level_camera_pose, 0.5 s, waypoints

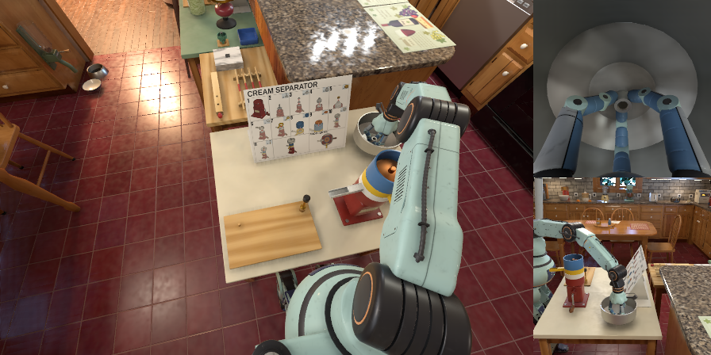R 480 763 604, 1 100 3, 92 0 -40, 17, tips 0 -16 145, 16 8 145, -14 7 146. Base. Camera 795, 0 88 47, 100 0 0
R620691401501600503592500460017t500500500i500500500m500500500 B500500500

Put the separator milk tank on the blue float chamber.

R620677401501600503592500460002t500524485i471485479m531482475
